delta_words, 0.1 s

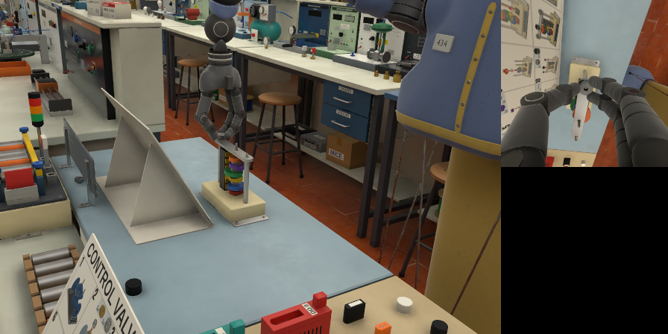R -68 383 1216, 1 100 1, 82 -1 57, 11, tips 0 -18 176, 15 16 177, -15 15 177. Base. Camera 567, 1 37 93, 100 -3 0

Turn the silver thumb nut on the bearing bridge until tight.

R away 1 cw 23 close 11t500524489i500481492m500484493 B500500500
